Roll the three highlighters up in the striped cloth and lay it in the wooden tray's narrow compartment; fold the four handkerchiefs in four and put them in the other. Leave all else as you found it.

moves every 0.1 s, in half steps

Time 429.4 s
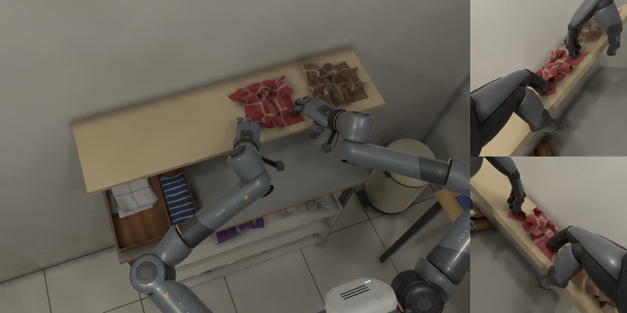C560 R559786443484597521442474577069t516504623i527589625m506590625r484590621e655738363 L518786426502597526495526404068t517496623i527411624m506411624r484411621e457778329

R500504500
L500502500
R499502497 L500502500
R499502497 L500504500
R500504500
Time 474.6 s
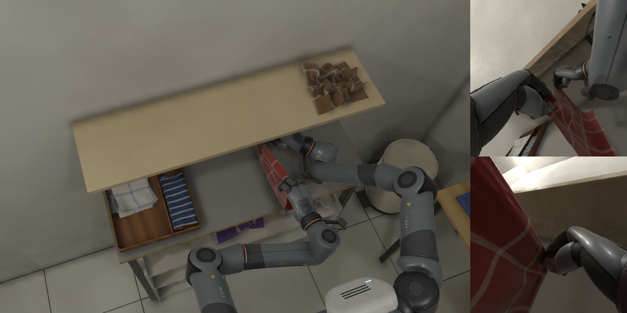C560 R530825456414539532464408514000t516544622i524555624m506553624r487549621e626776387 L549826408468568565531573439000t517457622i524443625m506446624r487450621e485805340

R460534488496500486500 L462534487496494499500
R458534487496500486500 L462534487496494499500
R460534486495502485500 L460534488496494499500e474508482
R460530486494502487500 L460534486496494499500e474506482
R460528486496500488500 L460532486497494497500e475508481
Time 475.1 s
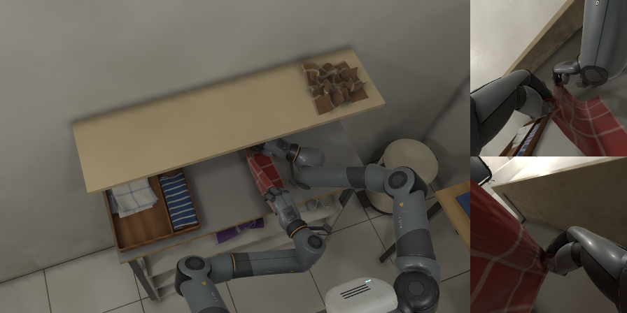C560 R519834452420551530453414519000t516544622i524555624m506553624r487549621e620778387 L539835405465571561535571438000t517457622i524443625m506446624r487450621e478808335

R459530485496500488500 L459532485497496497500e471506479
R457530485496500488500 L459530485496496499500
R457528485496500488500e465506502 L459530485496496499500
R456526486496500488500e464502500 L459528485496496499500
R456526486498500489500e466510499 L457528485496496499500
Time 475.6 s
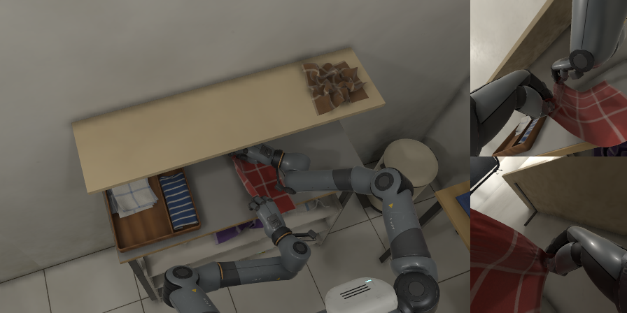C560 R507843449426561528443421522000t516544622i524555624m506553624r487549621e611780388 L527844401464574558539568438000t517457622i524443625m506446624r487450621e470810328

R457528485497500490500e465508496 L457528485496496499500
R457526485495502490500 L457528485496496499500
R455524484495502490500 L454528486497496497500
R457524485497500490500 L456524486497496497500
R464520487498500493500 L464520487498496499500
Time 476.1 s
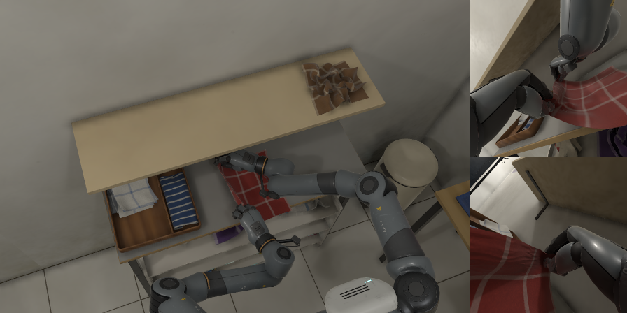C560 R495850444432569526436427525000t516544622i524555624m506553624r487549621e601783387 L515851397464576554542565437000t517457622i524444625m506446624r487450621e462810321

R476514491498500495500 L476514491498498499500e487494489
R489506496
R496500499501500498500 L496500499
hold
hold
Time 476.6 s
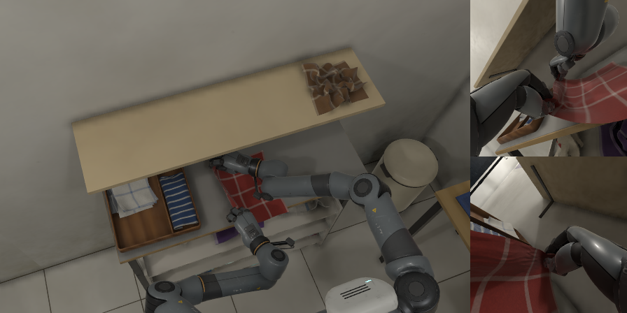C560 R492852443434571525434429525000t516544622i524555624m506553624r487549621e598784386 L512853395464577553543564437000t517457622i524444625m506446624r487450621e460809319

hold
R509498503 L508498503
R519494507498500499500 L517494506
R528492512497498497500 L524490509498500499500
R533492514498496495500 L530490511
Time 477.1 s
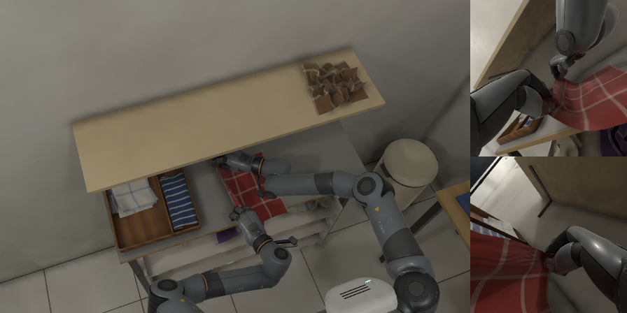C560 R495851445435572524433430526000t516544622i524555624m506553624r487549621e601782387 L515852396464577553543564436000t517457622i524444625m506446624r487450621e462810321

R537494515498496493500e520480505 L534492512497500497500
R539496516498498493500e518478504 L536494513497500497500
R537496515498498493500 L535494515497500497500
R539498516498496493500 L533498514497500497500
R537502515496494492500 L534502512495500496500e529504521
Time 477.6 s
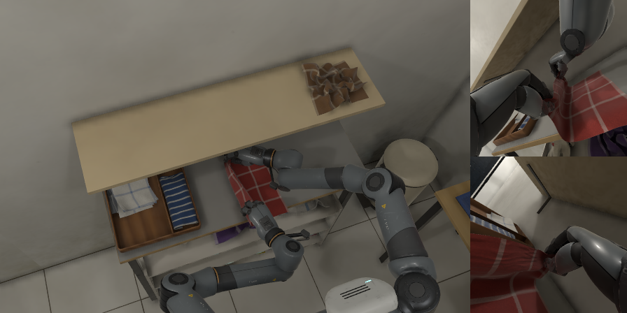C560 R506850449439576521428435525000t516544621i524555624m506553624r487549621e607778388 L524851400466580550545561434000t517457622i524444625m506446624r487450621e470813326

R536504517497496490500 L536506513495500496500e529502521
R534510517498496489500 L535510515493500495500
R535514515495496490500 L533514514493500495500
R533516514495494490500 L531516513493500495500
R533518514498494489500 L532518511493500495500
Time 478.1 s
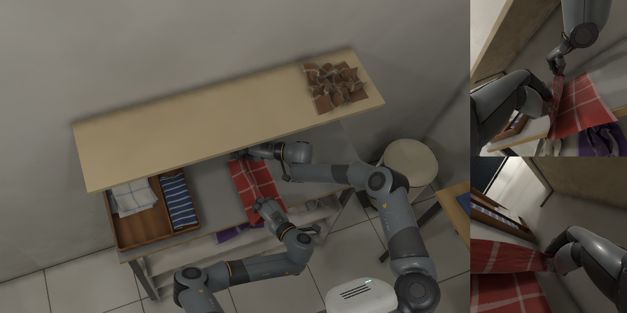C560 R516854453446583515421444524000t516544621i524555624m506553624r487549621e608776388 L533854404469584545548554431000t517457622i524444625m506446624r487450621e478815330

R531520513498494489500e503508497 L532520511493502495500
R529522513497494490500e505520498 L530522511493502495500
R528526512497496490500e503526499 L528522512494500494500
R526528509497496490500e499524497 L524524511494500494500
R521522507498496493500e497520497 L519522507495500496500
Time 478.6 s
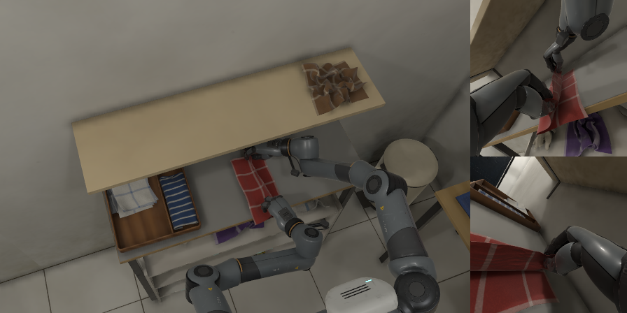C560 R524860456453588511415452521000t516544621i524555624m506553624r487549621e608781387 L541861407473588539550547427000t517457622i524444625m506446624r487450621e486817332

R513516505499496496500t503513495e499518496 L514516503496500499500
R505508504 L506508502
R502502501 L502502501
hold
hold
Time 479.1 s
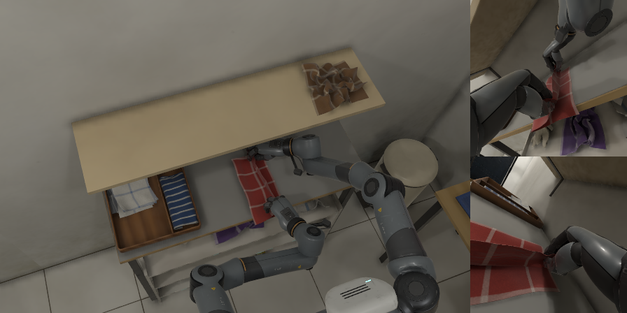C560 R526863457455589510413454520000t516545621i524556624m506554624r487549621e608784387 L543863408474589538550546427000t517457622i524444625m506446624r487450621e488818332

hold
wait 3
R501500504501500498500 L501500504499500497500
R501500509 L503500510
R502500507501500498500t502507497i499493497m500497498r500502500e503510499 Lt500498499i500504498m500500499r500498500
Rt501498500i500498499m500501500r499506500e509508499 L503498503t500503501i500501499m500498500r499494500
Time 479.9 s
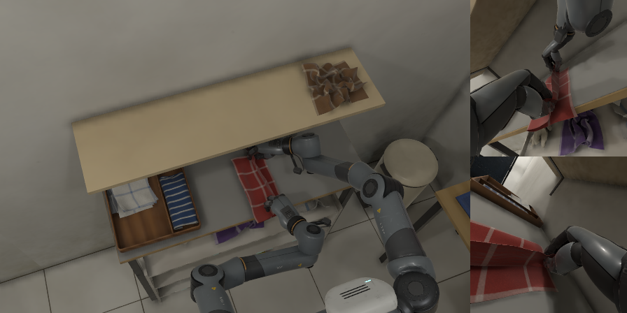C560 R527863458456589510413455519000t516545621i524556624m506554624r487550621e607785387 L544863409475589537551545426000t517457622i524444625m506446624r487449621e489818332

R506498502t501489502i500504500m500506500r499508500 Lt500509502i500496500m500494501r499492500
Rt501490502i500502500m500505500r499508500 L502498501i500498500m500496501r499493500
R502500501t501486502i501508501m500509501r499509500 L502500501t500511501i501493501m500493501r499491500
R502500501t500495501i500504501m500503501r500505500 L504500501t500503500i500498500m500499500r500497500
R506498502t500493500i501507500m500506500r499507500 L504498499t500506500i501494500m500494500r499493500
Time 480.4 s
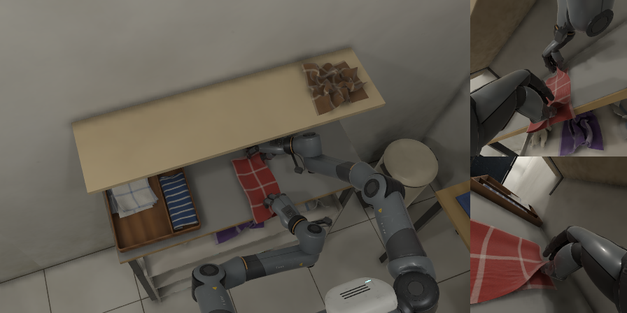C560 R527862458456589510413455519015t517531624i525562625m506562625r486562621e608785387 L545863409475589537551545426013t517468624i525439625m506439625r486439621e489818333

R508496503t500499500i500502500m500501500r500502500 L506496500t500501500i500499500m500499500r500499500
R511492504t500495500i501506500m500506500r499506500 L512492502t500506500i501494500m500493500r499494500
R514490503t500498500i500501500m500502500r500502500 L516490503t500501500i500499500m500499500r500499500
R520488505t500494500i501506500m500507500r499506500 L516488503t500506500i501494500m500494500r499494500e513490511
R521484505t500498500i500501500m500501500r500501500 L516484502t500501500i500499500m500499500r500499500
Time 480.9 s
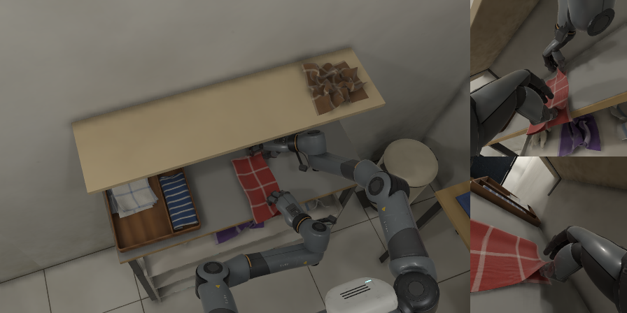C560 R531860460456589510413455519027t517525624i525568625m506569625r486568621e610783387 L548860410475589537551545426024t517473624i525433625m506433625r486432621e492817334

R526480505500502500500t500495500i500505500m500505500r500505500 L517480500502502501500t500506500i501494500m500494500r499494500
R531478503499504502500t500498500i500501500m500501500r500502500 L516478497502506501500t500501500i500499500m500499500r500499500
R534478501501504504500t500497500i500503500m500503500r500504500 L515476495503508503500t500505500i500496500m500496500r500496500
R534478499501504504500r500501500 L512476491503508503500t500501500i500499500m500499500r500499500
R533476497501506504500t500498500i500502500m500502500r500502500 L512476491504510501500t500503500i500497500m500497500r500497500
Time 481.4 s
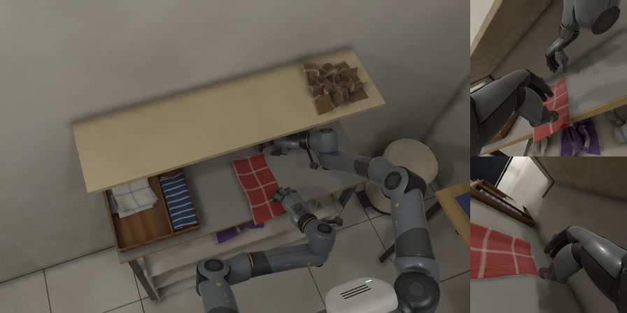C560 R540854460454588512415452523033t517522624i526572625m506572625r485572621e619777388 L552854409476588541545548425032t517477624i526429625m506429625r485429621e492815336

R531476496501506504500 L512476491504510501500
R527482497501504503500 L509482493503508503500
R518488498501504503500 L504488495501506503500
R509494499 L503494497500504500500
hold
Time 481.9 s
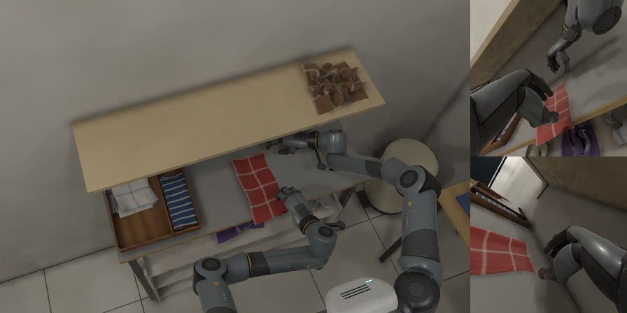C560 R545850460452587515417450525035t517521624i526573625m506573625r485573621e628774386 L554850407477587544540549423035t517479624i526427625m506427625r485427621e490814336

L500498500
hold
R501500498t500499500i500501500m500501500 L498500499502500501500t500501500
R508498488501502503500 L492502493504504501500
R518498479501506504500r500501500 L482502485506510502500t500502500i500499500m500499500r500499500
R530498464502508507500 L470502477508516503500e445486487
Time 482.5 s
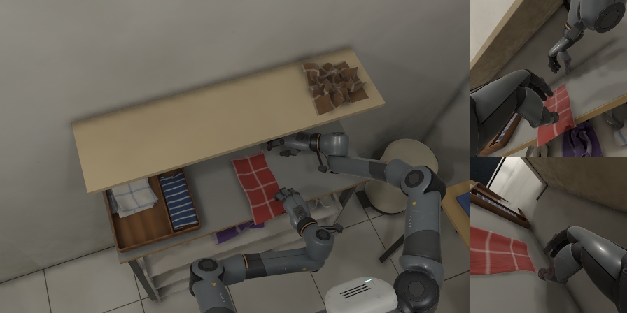C560 R547850457451586516418449527037t517520624i526573625m506573625r485573621e632773385 L552850406478585547537552423036t517480624i526427625m506427625r485427621e487814335

R535496451503510510500t500499500i500501500m500501500 L462504469511520504500i500498500m500498500r500498500
R534496446503512510500 L460504469513520505500t500501500
R530496445503512510500t500499500r500501500 L462506469511520504500t500502500i500498500r500498500
R529498442505512510500t500499500 L463508474512522502500m500499500
R527500442505512510500t500499500i500501500m500501500r500501500 L464510476512522502500t500502500m500498500e444472474
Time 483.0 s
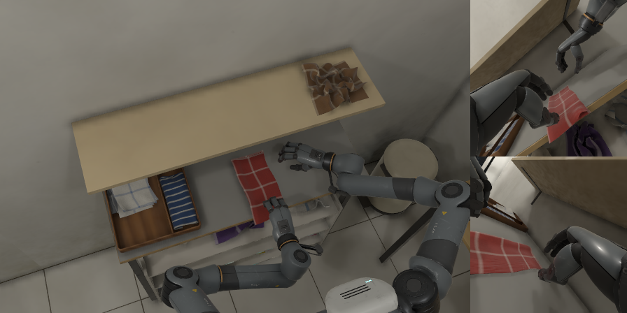C560 R556849443446580525427441533038t517520624i526574625m506574625r485575621e654777375 L542851399486579560519562424041t517482624i526424625m506425625r485424621e469809328

R523502440505514510500t500499500 L469510480511520504500t500502500i500498500r500498500
R521502440506514508500t500498500i500501500m500501500r500501500 L473510486513520505500
R516506438506514508500 L477512492512520502500t500502500m500499500r500498500
R507510439506514508500i500501500m500501500r500501500 L480514495513518500500i500498500m500498500
R499516438506516508500 L484516497513518500500r500499500
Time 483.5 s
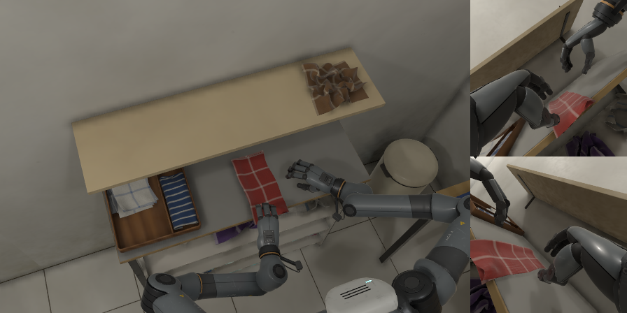C560 R560850427443574536437432539041t517518624i526575625m506576625r485576621e664777366 L536854395496570571503571430045t516484624i526422625m506422625r485422621e459803322

R494518439506514508500t500499500i500501500m500501500r500501500 L484518498511516500500t500502500r500498500
R492520440506514508500e497516501 L485518499509516499500i500499500
R487522440506514508500t500499500i500501500m500501500r500502500 L487520500511516500500t500502500i500498500m500498500r500498500
R482526443506512506500t500499500 L489520500511514500500e496494499
R483532447506512506500t500498500i500502500m500501500 L489524500509512499500t500502500r500499500e499496502
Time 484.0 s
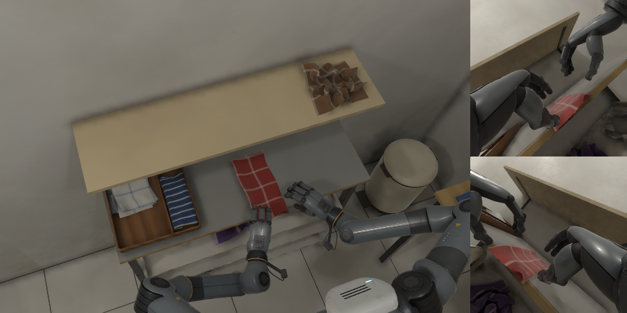C560 R557856410443567548449426543044t517517624i526577625m506577625r485578621e663783366 L533859395508562578494578438050t516486624i527420625m506420625r484420621e456801320

R481540459504508506500t500499500 L491532501507510498500r500499500
R480548474501504503500 L494540504503506499500
R481554487 L499544508
R484552497 L502542513
R484536509500500500500 L500526519
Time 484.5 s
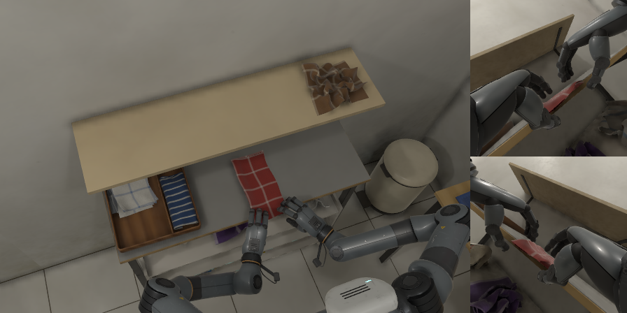C560 R553869404444565552452424544046t517516624i526578625m506577625r485578621e657796368 L532870397512560579491580441052t516488624i527420625m506419625r484419621e459806320

R483512517 L498508523
R489500513 L498500516e507496511
hold
hold
hold
